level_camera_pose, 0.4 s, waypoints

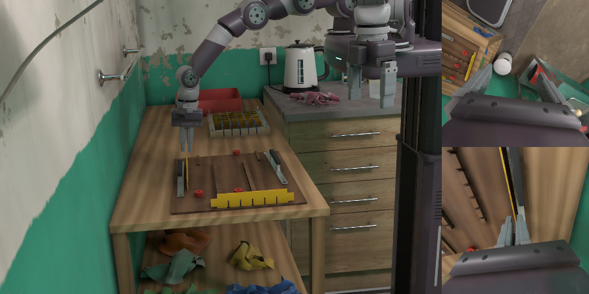R -138 487 1561, -10 100 -1, -99 -10 -7, 10. L 306 254 1094, 1 100 0, 41 0 -91, 94. Base. Camera 571, -2 30 95, 100 6 0
R465622640490600499401490493010 L577563523501600500541500409094 B500500500

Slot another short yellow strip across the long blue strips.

R466630640490599499401490493010
